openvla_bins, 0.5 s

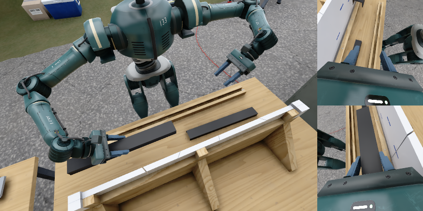R -139 157 582, 75 11 65, 36 75 -55, 52. L 286 -124 661, -63 64 44, -36 -74 57, 62. Base. Camera 803, -8 -57 -82

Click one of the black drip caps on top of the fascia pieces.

177 128 82 128 129 130 98 128 128 128 128 128 128 143 128 128 128
